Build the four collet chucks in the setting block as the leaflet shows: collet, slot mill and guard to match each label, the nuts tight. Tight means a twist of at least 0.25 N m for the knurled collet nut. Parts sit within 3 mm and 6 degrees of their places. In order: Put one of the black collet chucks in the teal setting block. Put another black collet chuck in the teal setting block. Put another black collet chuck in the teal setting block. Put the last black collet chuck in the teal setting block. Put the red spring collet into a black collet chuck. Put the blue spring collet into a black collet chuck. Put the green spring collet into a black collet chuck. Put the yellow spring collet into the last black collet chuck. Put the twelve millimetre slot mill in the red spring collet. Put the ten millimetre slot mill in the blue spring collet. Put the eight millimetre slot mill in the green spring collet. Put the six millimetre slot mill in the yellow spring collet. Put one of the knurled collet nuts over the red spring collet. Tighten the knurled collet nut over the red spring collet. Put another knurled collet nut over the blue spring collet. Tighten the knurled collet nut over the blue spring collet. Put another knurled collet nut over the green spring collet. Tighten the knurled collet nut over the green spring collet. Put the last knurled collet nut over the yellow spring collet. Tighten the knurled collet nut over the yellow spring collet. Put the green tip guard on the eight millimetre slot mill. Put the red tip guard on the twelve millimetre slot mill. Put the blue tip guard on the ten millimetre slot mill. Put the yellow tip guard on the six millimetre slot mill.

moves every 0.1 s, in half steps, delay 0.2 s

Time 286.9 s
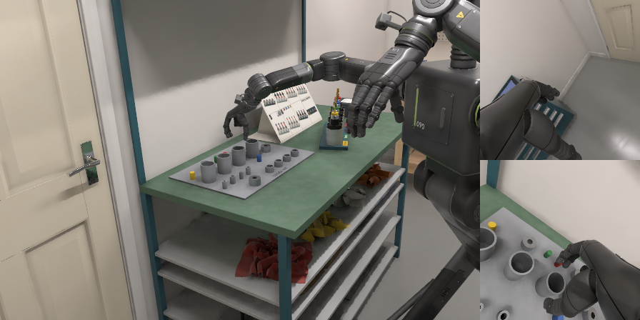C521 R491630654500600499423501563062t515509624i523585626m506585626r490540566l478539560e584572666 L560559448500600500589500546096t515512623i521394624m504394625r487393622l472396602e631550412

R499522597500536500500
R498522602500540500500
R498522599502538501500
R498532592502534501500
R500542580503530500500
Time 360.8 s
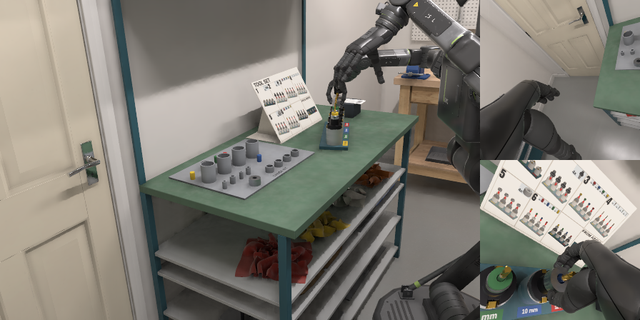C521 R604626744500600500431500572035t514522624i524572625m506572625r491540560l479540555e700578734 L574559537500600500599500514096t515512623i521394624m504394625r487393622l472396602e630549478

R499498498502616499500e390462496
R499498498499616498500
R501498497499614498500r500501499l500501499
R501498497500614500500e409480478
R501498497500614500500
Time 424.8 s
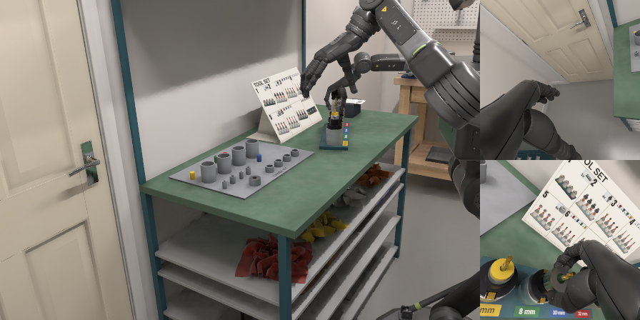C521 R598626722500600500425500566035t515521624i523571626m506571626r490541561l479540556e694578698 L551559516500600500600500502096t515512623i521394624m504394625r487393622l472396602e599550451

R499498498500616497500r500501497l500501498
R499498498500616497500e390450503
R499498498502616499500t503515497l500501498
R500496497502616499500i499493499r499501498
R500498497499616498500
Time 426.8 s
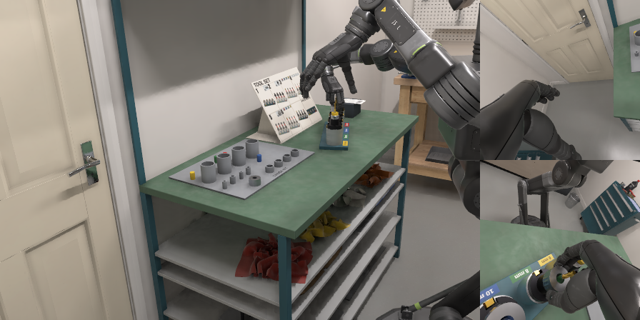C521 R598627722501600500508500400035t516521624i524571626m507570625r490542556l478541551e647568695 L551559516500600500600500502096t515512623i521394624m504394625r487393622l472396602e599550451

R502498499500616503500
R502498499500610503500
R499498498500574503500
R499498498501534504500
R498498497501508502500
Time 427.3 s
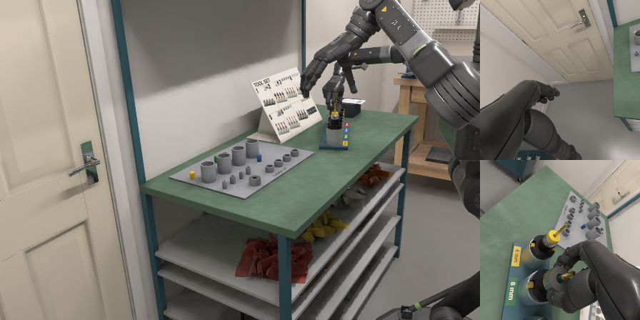C521 R598626722501600499427500431035t515521624i523571626m506570625r490543556l478542550e676569700 L551559516500600500600500502096t515512623i521394624m504394625r487393622l472396602e599550451

hold
hold
R500498497501492502500t501508499i500496499m500496499
R500498497500480500500t500501500i500499500m500499500
R500498497502448499500t500499500i500501500m500501500
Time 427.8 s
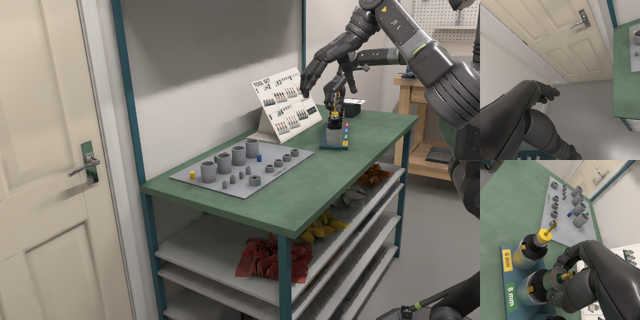C521 R598626722500600499418499443035t515521624i523571626m506570625r490543556l478542550e681571700 L551559516500600500600500502096t515512623i521394624m504394625r487393622l472396602e599550451

R500498500502414499500t500499500i500502500m500502500
R499498498502394499500t500498500i500502500m500502500
R499498498500388500500t500497500i500502500m500502500
R499498496500390500500t499493500i500506500m500508500r500498502l500499501
R500498497500394500500t499495500m501507500r500499504l501498505
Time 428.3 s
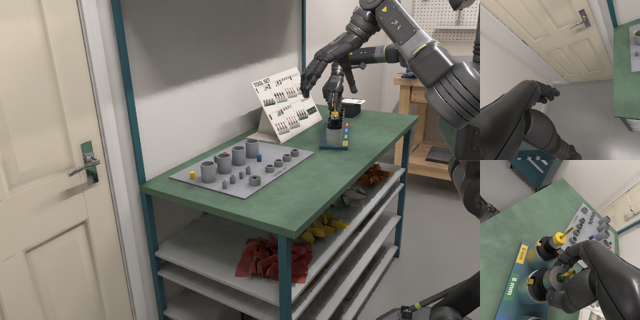C521 R598626722500600500466500406040t516519625i524574626m505573626r490543556l478542550e657568698 L551559516500600500600500502096t515512623i521394624m504394625r487393622l472396602e599550451

R499498496500416500500r500497505l500498504
R502498496502438499500r500499506l501499506e433494467 Le500500500
R503498498502452499500e449480471 Le498500501
R503494500503454500500r500501503l501499504
R503494498503452500500t500501500r500500502l500500502
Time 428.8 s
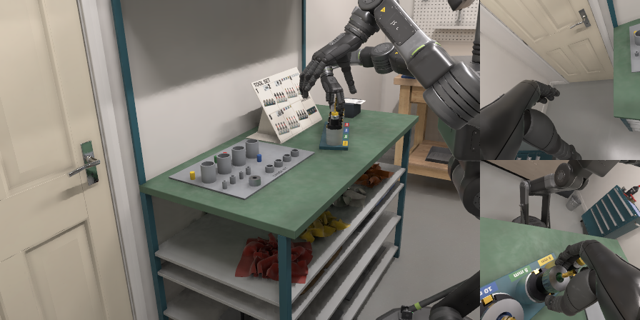C521 R598627722499600499534499406052t515513625i524580626m506580626r490540562l478540555e638570691 L551559516500600500600500502096t515512623i521394624m504394625r487393622l472396602e599550451

R504498499502432499500r500500502l500500501
R503498500500408497500e498480494
R502498499499394498500e521478507
R502496499500390500500e543474519
R500496500501390502500e550478524
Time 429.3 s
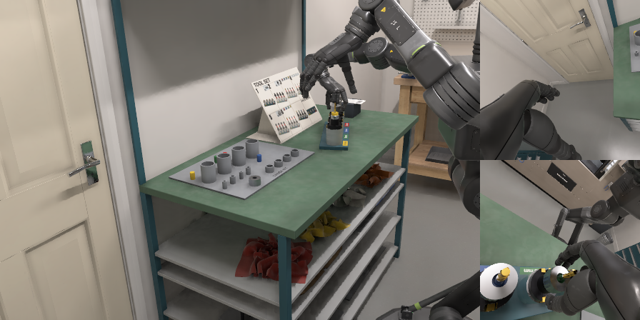C521 R598627722500600499584500445051t515514625i524580626m506580626r490540566l479539559e634564688 L551559516500600500600500502096t515512623i521394624m504394625r487393622l472396602e599550451

R500496500501390502500
R502498499501390502500
R502498499500390500500e574492526
R500498497500392500500e581508528
R500498497500390500500e589524529
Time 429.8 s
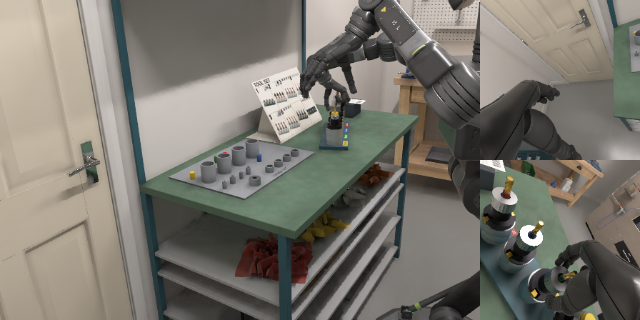C521 R598627722499600500596501529051t515514625i524580626m506580626r490540566l479539559e645559693 L551559516500600500600500502096t515512623i521394624m504394625r487393622l472396602e599550451

R502498499501392502500e595538527
R502498499501390502500
R502498499501390502500
R502496499501390502500
R502498499500390500500
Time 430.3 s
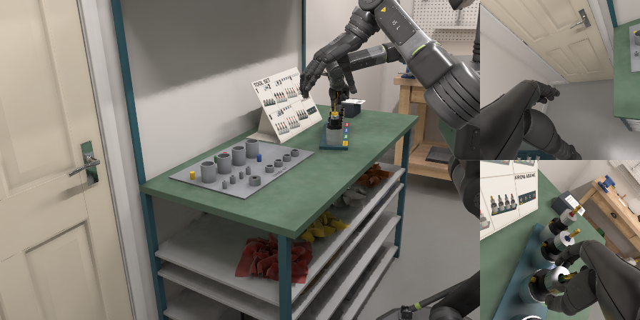C521 R598627722500600499523501597051t515514625i524580626m506580626r490540566l479539559e673567700 L551559516500600500600500502096t515512623i521394624m504394625r487393622l472396602e599550451

R502498499500392500500
R502500499501394502500
R502500499501400502500
R500498500501432502500
R498498501498468501500
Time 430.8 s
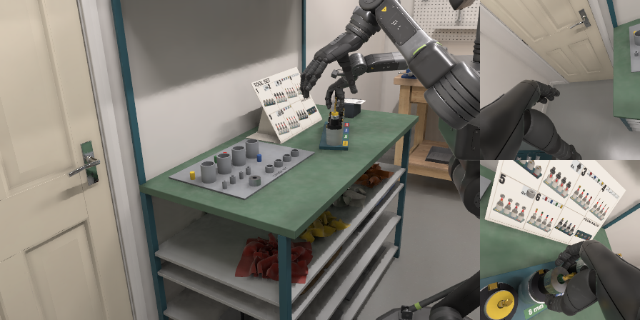C521 R598626722500600500435500576051t515514625i524580626m506580626r490540566l479539559e694578698 L551559516500600500600500502096t515512623i521394624m504394625r487393622l472396602e599550451

hold
hold
hold
Rt500505500i500495500m500495500
Rm500494500
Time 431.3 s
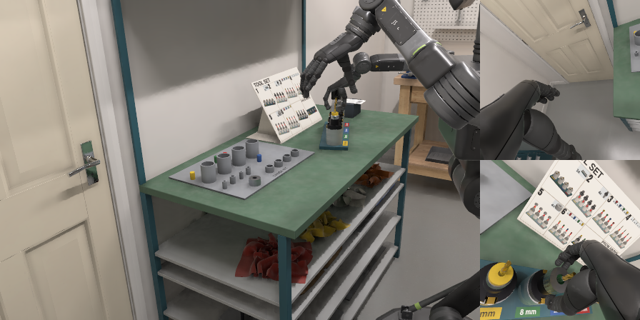C521 R598626722500600500420500560051t515514625i524580626m506580626r490540566l479539559e696579698 L551559516500600500600500502096t515512623i521394624m504394625r487393622l472396602e599550451

Rt500505500i500494500m500494500
Rt500504500i500494500m500494500
Rt500504500i500493500m500494500
Rt500500499i500493500m500494500
R500498497500514500500t500505499i500496499m500497499
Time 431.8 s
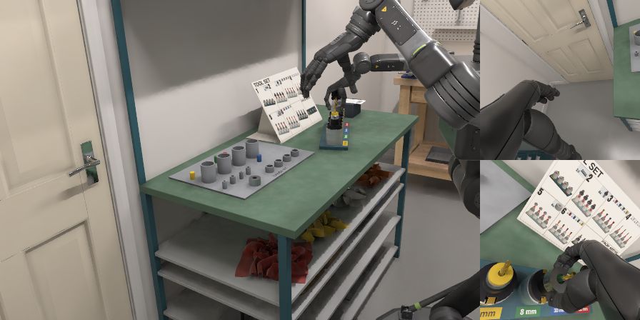C521 R598626722500600500420500560037t515519625i524571626m506572626r490540566l479539559e696579698 L551559516500600500600500502096t515512623i521394624m504394625r487393622l472396602e599550451

R500500497500552500500t502522495i499490497m500490496r500500498l500500499
R500500497500586500500t504536489i498484495m499484493r500500497l501500497
R500498497502604499500t505541484i497480493m499480491
R499498498502612499500r500500497l501501497
R499498498500614497500i497478493m499479491r500500497e394452505
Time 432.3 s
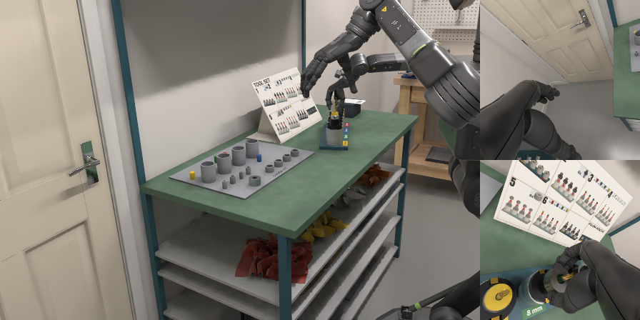C521 R598627722499600499449500586033t514522624i525569626m506571625r490540564l479539557e692576699 L551559516500600500600500502096t515512623i521394624m504394625r487393622l472396602e599550451

R499498498499614498500t506540484l500500498
R500498500502614499500r500500497l500500498
R500498497502614499500
R500498497500614497500t507540484r500501497l500501498e403480480
R499498498499612498500
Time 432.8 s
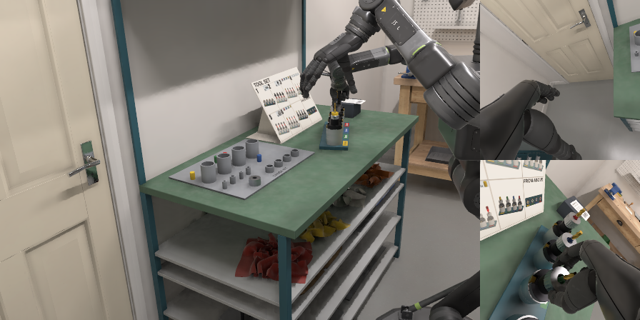C521 R598627722499600500542500591032t513522624i526569625m505570625r490540560l479540554e668567699 L551559516500600500600500502096t515512623i521394624m504394625r487393622l472396602e599550451

R499498498499612498500
R500498497500612500500i495478493r500501499l500501498
R500498497500614500500e432502472
R500498497500612500500e431494471
R500498497499612498500t506540484r499501499e437496466
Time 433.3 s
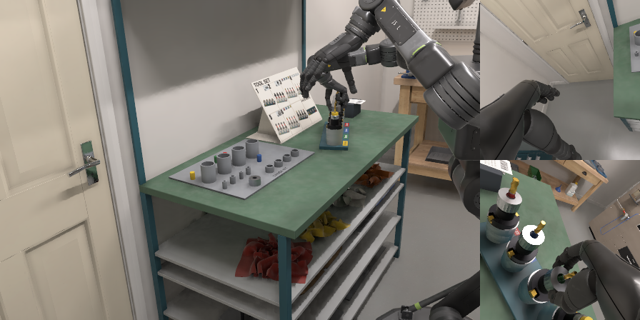C521 R598627722500600500599500516032t514523624i525569626m505570625r490542557l478541551e647566694 L551559516500600500600500502096t515512623i521394624m504394625r487393622l472396602e599550451

R500500497500612500500e442506469
R500498497501610502500e463510479
R499498498501608502500
R499498498500608503500
R499500498498610501500e567508536
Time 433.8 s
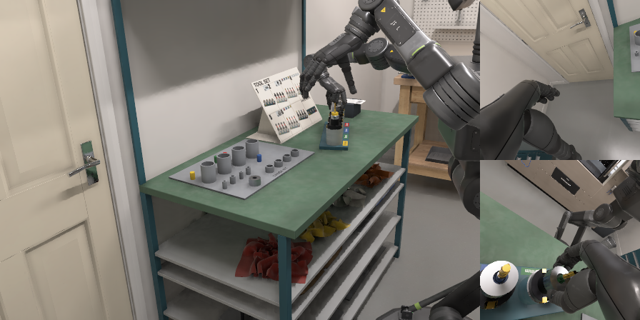C521 R598627722501600501569500427032t516523624i524570626m504570625r490542556l478542551e633566687 L551559516500600500600500502096t515512623i521394624m504394625r487393622l472396602e598550451

R502500499498612501500e608498549
R502500499498610501500e634500550
R499498498500604503500
R499498498500594503500
R498498497500578503500
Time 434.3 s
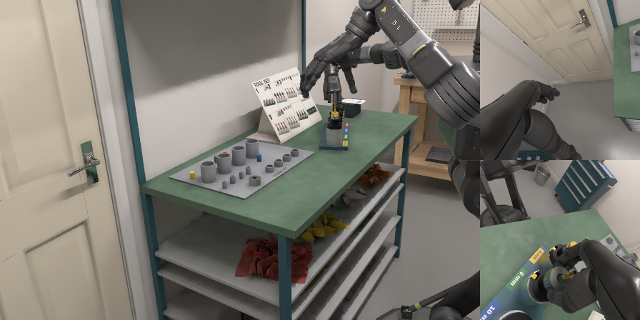C521 R598627722501600500473500404032t514523624i524569626m505570625r490542556l478542551e657568698 L551559516500600500600500502096t515512623i521394624m504394625r487393622l472396602e599550451

R496498498501566502500
R494498499501560502500
R494498499501560502500t515540484i496479492m500479492
R494498502501560502500
R492498503501558502500t521540484
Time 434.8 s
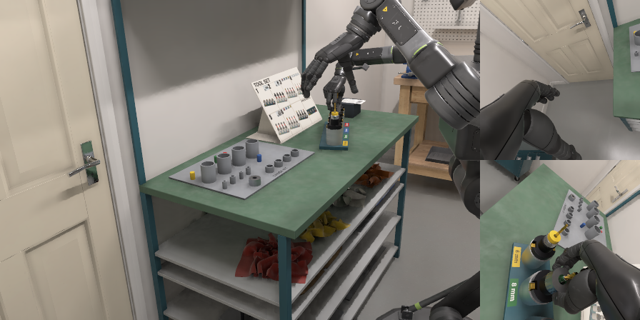C521 R599627722501600499429500430031t505523623i525567625m506571625r490542556l478542551e674569700 L551559515500600500600500502096t515512623i521394624m504394625r487393622l472396602e599550451

R494498505501538502500
R497498502501518502500t525541483i495480492m499478491
hold
R499498498t525541483i494478492
hold
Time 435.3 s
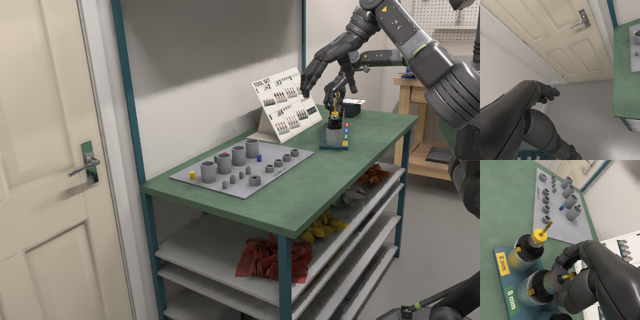C521 R598627722499600499411499455030t504523623i526567625m507570625r490542556l478542551e685573700 L551559516500600500600500502096t515512623i521394624m504394625r487393622l472396602e599550451

R500498497502500499500t514522495i497488497m499490497
R500498497500494500500t499500500i501499500m500501500
R503498498500468500500i501500500m500501500
R503498498502430499500t500499500i501501500m500502500
R502500499502400499500t501499499i501501499m500501499
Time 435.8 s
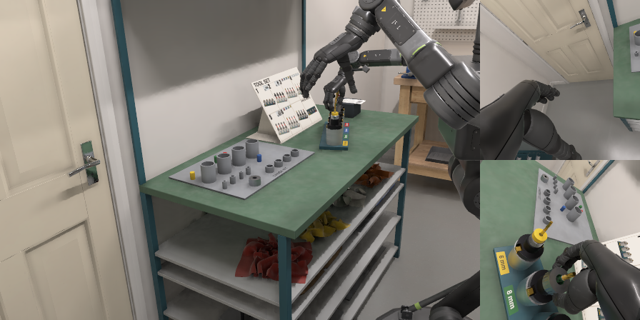C521 R598627722499600499413499451033t504521624i525569626m508570625r490542556l478542551e684573700 L551559516500600500600500502096t515512623i521394624m504394625r487393622l472396602e599550451

R499498498500390500500t500498499i501501499m500502499
R499498498500386500500t504492500i499507500m500508500r500500503l500499503
R499498498500386500500t507490501i498513500m499513500r500499504
R499496496500400500500t508493501i498510500m499508500r501497504l501498506
R499496496502424499500t506498501i499504500m499501500r500499505l500499503
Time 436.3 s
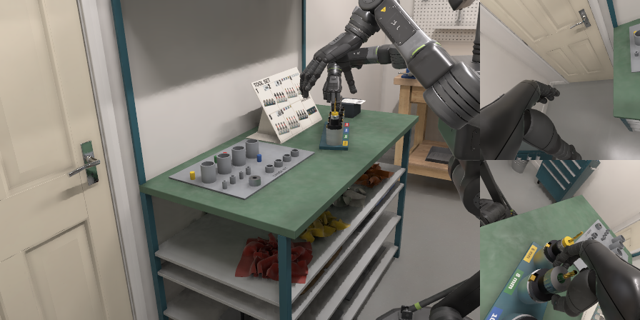C521 R598627723499600500481500402045t507516623i526575625m508578625r490542558l478541552e659569698 L551559516500600500600500502096t515512623i521394624m504394625r487393622l472396602e598550451

R500496497502446499500i499499500r500499505e440500473
R503498498502454499500r500500504l500500502e448490473 Le502500499
R502498499502454499500e453482476
R503496498502440499500t501500500r500500502
R502496499500416500500r500500501l501500502
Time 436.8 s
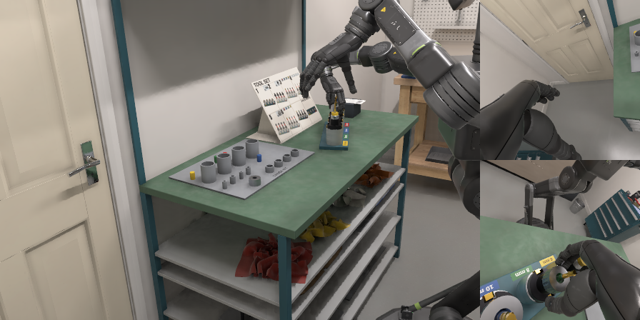C521 R598627722500600499538500408055t514512624i524581625m506581625r490540565l478540557e637570690 L551559516500600500600500502096t515512623i521394624m504394625r487393622l472396602e599550451

R502498499500398500500e499470493
R502500499500388500500e523472510
R502496499500386500500l500499501e545476521
R500494500501386502500
R500496500503386500500
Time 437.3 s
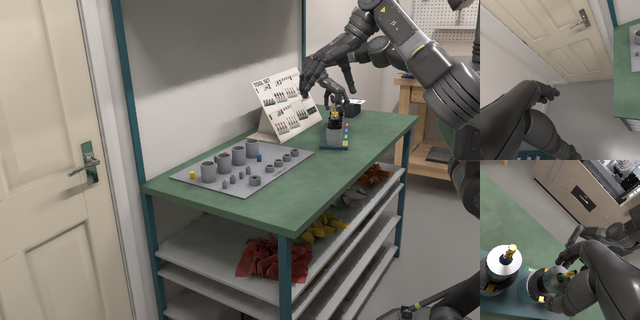C521 R598627722500600499596500472054t515512624i524581625m506581625r490540566l479539559e637563689 L551559516500600500600500502096t515512623i521394624m504394625r487393622l472396602e599550451

R502498499502388499500
R503498498500388500500e575492527
R503498498500386500500e589512532
R502498499500386500500e599530531
R500498497501388502500
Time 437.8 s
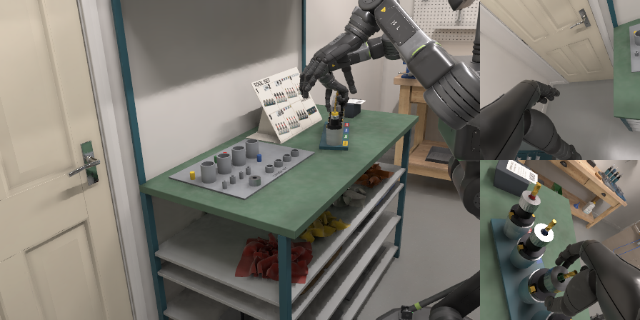C521 R598627722500600499576500565054t515512624i524581625m506581625r490540566l478539560e654559696 L551559515500600500600500502096t515512623i521394624m504394625r487393622l472396602e599550451

R500498497501398502500e599550521
R502498499500412500500
R503498500500438500500
R500498500500468500500
hold
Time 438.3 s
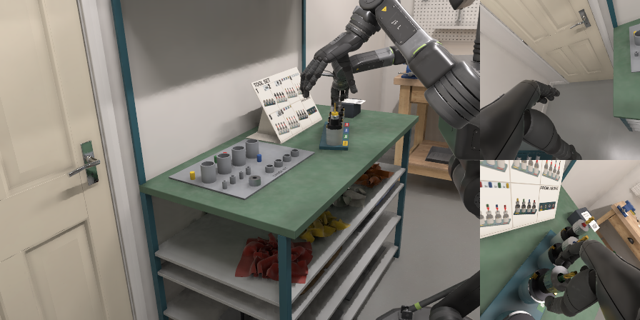C521 R598627722500600500509500600054t515512624i524581625m506581625r490540566l478539560e673568700 L551559516500600500600500502096t515512623i521394624m504394625r487393622l472396602e599549451

R499498498
hold
R500496497t500497500i500503500m500503500
R502478499500500500500t500496500i500504500m500504500
R500454497500496500500t500497500
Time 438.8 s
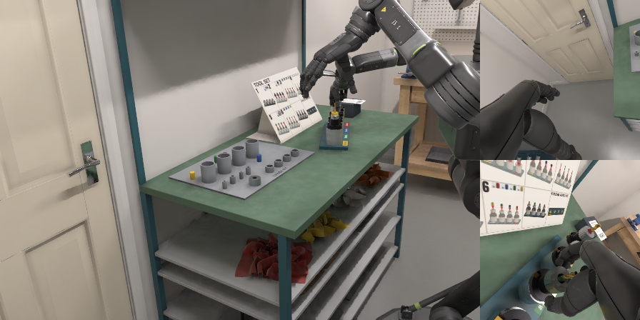C521 R598627722500600500501500600055t515512624i524581625m506581625r490540566l478539560e677569700 L551559516500600500600500502096t515512623i521394624m504394625r487393622l472396602e599549451

R499422496500490500500
R490404487500486500500
R471414464500482500500
R447440437500478500500
R431480419500474500500e449466494
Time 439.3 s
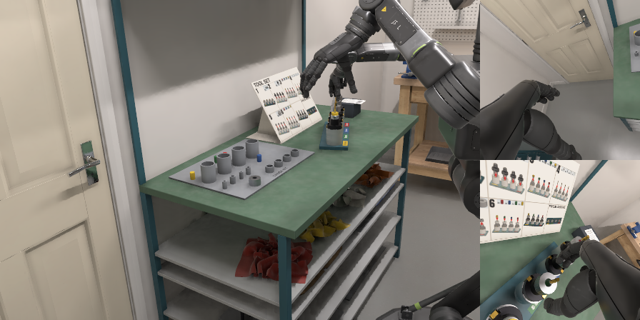C521 R596609719500600500492500600061t515509624i524585625m506585625r490540566l478539560e677567700 L551559516500600500600500502096t515512623i521394624m504394625r487393622l472396602e599549451

R425512412500472500500e440470492
R424530410500470500500e439476490
R426534410500468500500e433480487
R426534410500468500500
R426534410500466500500
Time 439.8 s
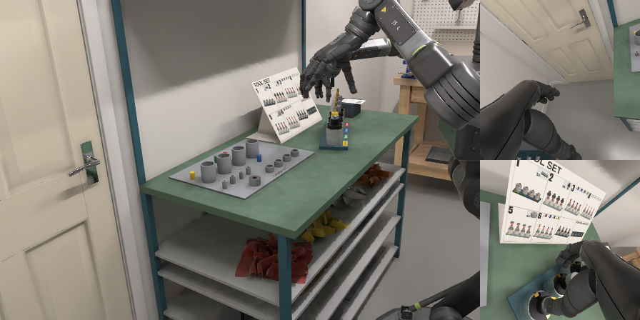C521 R580610701500600500471500596061t515509624i524585625m506585625r490540566l478539560e665561698 L551559516500600500600500502096t515512623i521394624m504394625r487393622l472396602e599550451

R425532412498466501500
R426532413500466503500
R428532412500464503500
R428532412498464501500
R428532412498464501500e427502463
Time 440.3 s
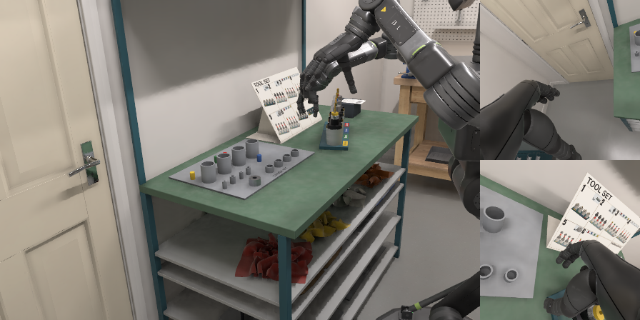C521 R561619678500600500444500583061t515509624i524585625m506585625r490540566l478539560e647558693 L551559516500600500600500502096t515512623i521394624m504394625r487393622l472396602e599550451

R428532412500464500500e425504457
R428532412501464502500e430510456
R426532410500466503500e427516450
R426532413500468503500
R427532415498468501500
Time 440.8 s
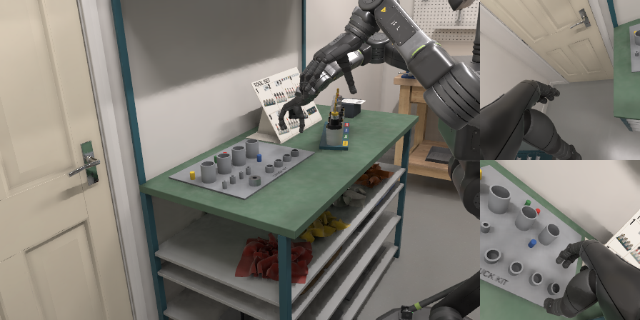C521 R542628656501600500421500562061t515509624i524585625m506585625r490540566l478539560e629559683 L551559515500600500600500502096t515512623i521394624m504394625r487393622l472396602e599550451

R427532415498468501500
R426532413500470503500
R427532415501472502500
R426532413501474502500
R428530416500478503500
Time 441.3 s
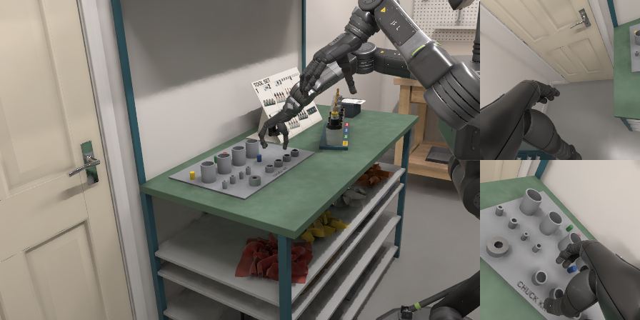C521 R521638631501600500407501536061t515509624i524585625m506585625r490540566l478539560e609567664 L551559515500600500600500502096t515512623i521394624m504394625r487393622l472396602e599549451

R431532419500480503500
R440532430500484503500
R453530448501490502500
R475522471
R490516490
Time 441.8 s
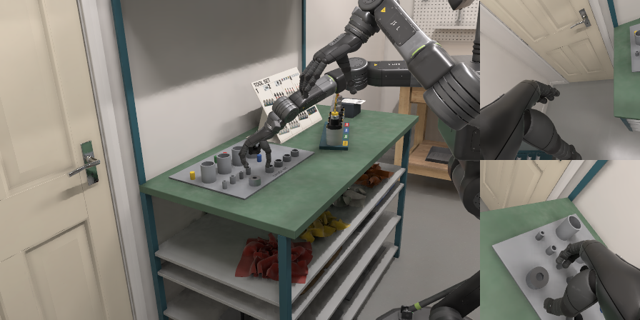C521 R506646613500600500402500521061t515509624i524585625m506585625r490540566l478539560e599576646 L551559515500600500600500502096t515512623i521394624m504394625r487393622l472396602e599549451

hold
hold
hold
hold
hold
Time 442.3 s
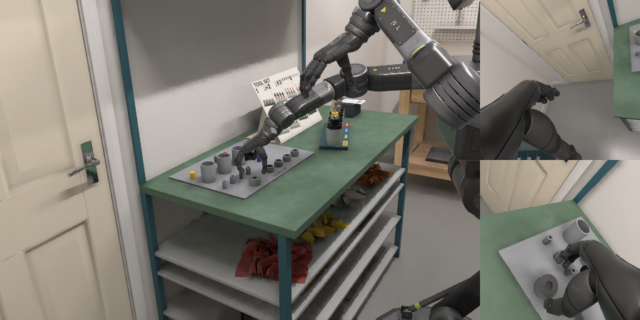C521 R503649611500600500402500520061t515509624i524585625m506585625r490540566l478539560e597580639 L551559515500600500600500502096t515512623i521394624m504394625r487393622l472396602e599549451

hold
R504496505
hold
R504496505
hold
hold
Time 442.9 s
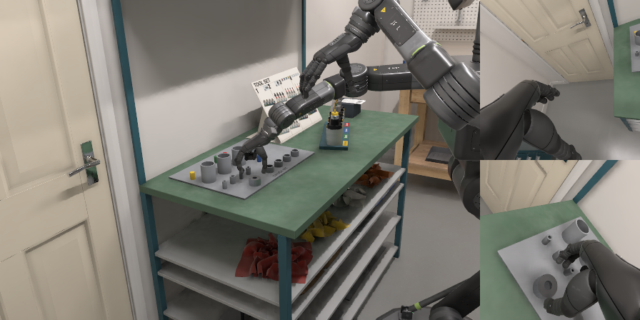C521 R503649611500600500402500520061t515509624i524585625m506585625r490540566l478539560e597580640 L551559515500600500600500502096t515512623i521394624m504394625r487393622l472396602e599549451

hold
R506506498
R508514497
R509522495
R506522498
R504524499
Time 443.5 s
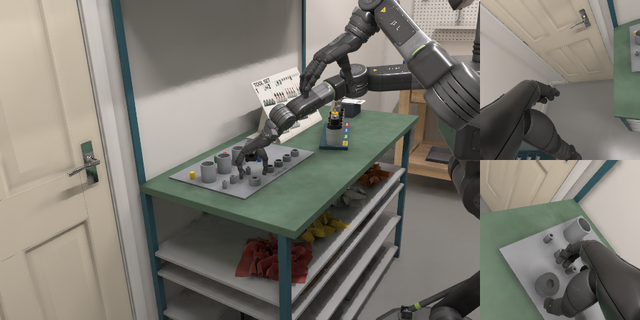C521 R504651610500600500402500520061t515509624i524585625m506585625r490540566l478539560e597580640 L551559515500600500600500502096t515512623i521394624m504394625r487393622l472396602e599549451

R504526502
R504522502
R502514503
hold
hold
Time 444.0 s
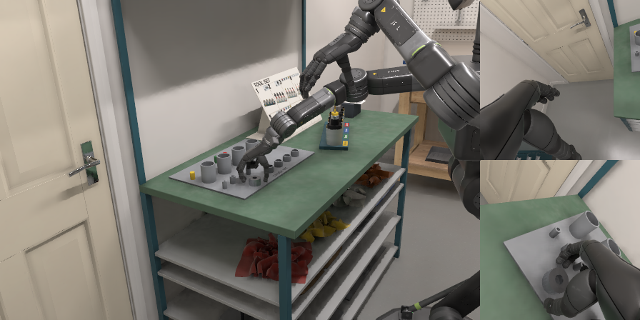C521 R505657610500600500402500520061t515509624i524585625m506585625r490540566l478539560e597584639 L551559515500600500600500502096t515512623i521394624m504394625r487393622l472396602e599549451

hold
Rt500504500i500497500m500497500
Rt500506500i500495500m500495500
Ri500495500m500495500
Rt500504500i500495500m500495500
Rt500504500i500495500m500495500
Rt500504500i500495500m500495500
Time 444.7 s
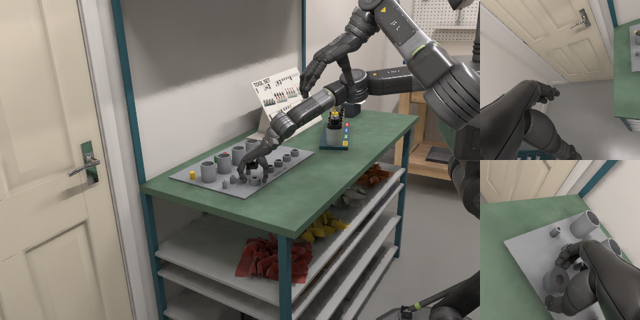C521 R505658610500600500402500520052t515514624i524581625m506581625r490540566l478539560e597585638 L551559515500600500600500502096t515512623i521394624m504394625r487393622l472396602e599549451

Rt500504500i500495500m500495500
Rt500504500i500495500m500495500
Rt500500499i500495500m500495500
Rt500499500i500495500m500495500
Ri500498500m500499500
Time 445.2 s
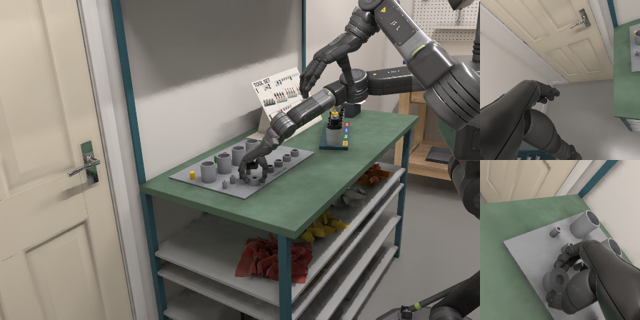C521 R505657610500600500402500520040t515518625i524573625m506573625r490540566l478539560e597585638 L551559515500600500600500502096t515512623i521394624m504394625r487393622l472396602e599549451

Rt500507500m500499500r500500499l500500499
Rt501514498i499498499m500497499r500500497l501500497
Rt501517497i499495499m500494498
Rt501514497r500500497l501501497
Rt501515497i499492498m500491497r500500497l501501497
Rr500500497
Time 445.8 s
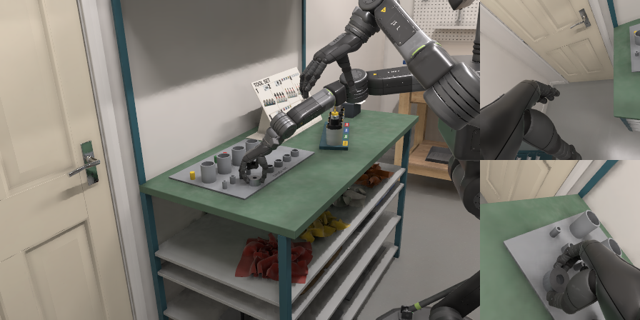C521 R505657610500600500402500520036t515520624i524571625m506571625r490540564l479539558e597585638 L551559515500600500600500502096t515512623i521394624m504394625r487393622l472396602e599549451

R503490500r500500497l500500498
R503482500r500500497l500500498
R501468502
R502462503r500501498l500501498
R504464502
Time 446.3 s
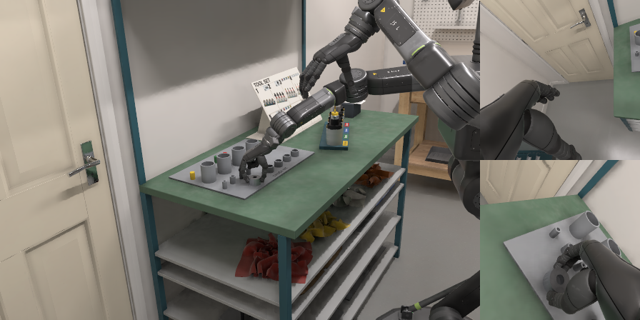C521 R505656610500600500402500520035t515520624i523570625m507570625r490540559l479540554e597584639 L551559515500600500600500502096t515512623i521394624m504394625r487393622l472396602e599549451

R503476500
R503486500r499501499l500501499
hold
hold
Ri500493499r500502499
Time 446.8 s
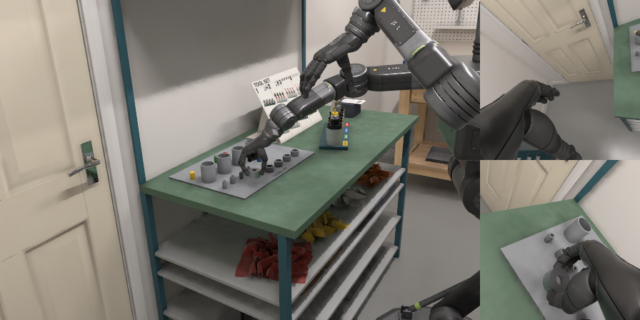C521 R505650610500600500402500520035t515520624i523570625m507570625r490541557l478541552e597580640 L551559515500600500600500502096t515512623i521394624m504394625r487393622l472396602e599549451

hold
R510494510
R523486523
R542476543
R561466561
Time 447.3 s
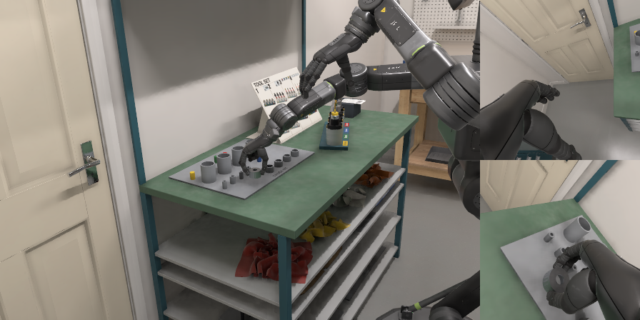C521 R506650611500600501402500520035t515520624i524570625m507570625r490543556l478542551e597580641 L551559515500600500600500502096t515512623i521394624m504394625r487393622l472396602e599549451

R575460576
R580456582
R583458582
R582458581e574460587 Le500502500
R582458581499500498500
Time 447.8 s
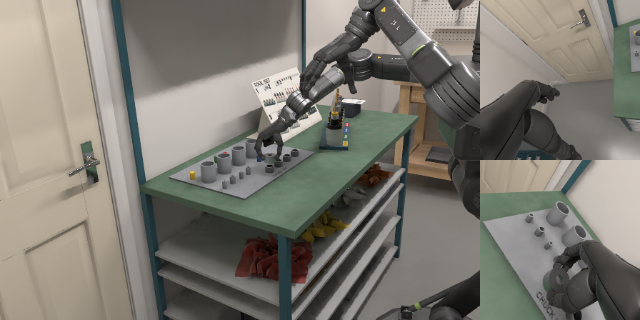C521 R521641628499600501402499520035t515520624i524570625m507570625r490543556l478541551e607571663 L551559515500600500600500502096t515512623i521394624m504394625r487393622l472396602e599549451

R580456582
R583456585
R584456584
R584458584
R583456582
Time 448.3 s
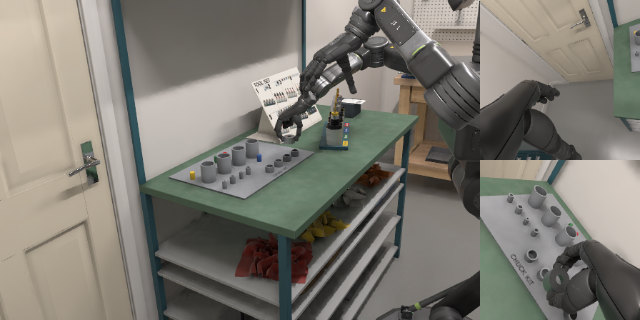C521 R541631648499600500402499521035t515520624i524570625m507570625r490543556l478541551e628563684 L551559515500600500600500502096t515512623i521394624m504394625r487393622l472396602e599550451

R580456582
R580456582e607498535
R582458581
R582456581
R582458581499502498500
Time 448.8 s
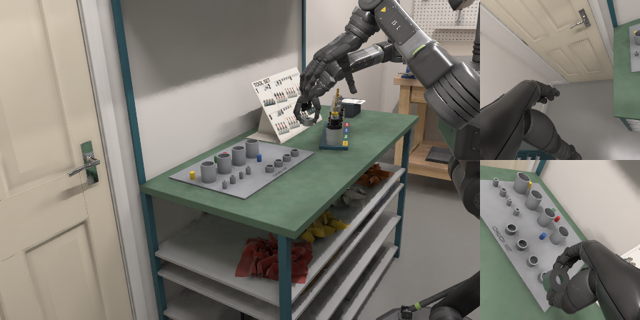C521 R564620671499600500402499520035t515520624i524569625m507570625r490543556l478542551e660563698 L551559516500600500600500502096t515512623i521394624m504394625r487393622l472396602e599549451

R580456582
R580458582
R579456580502500499500
R573464572
R561472561
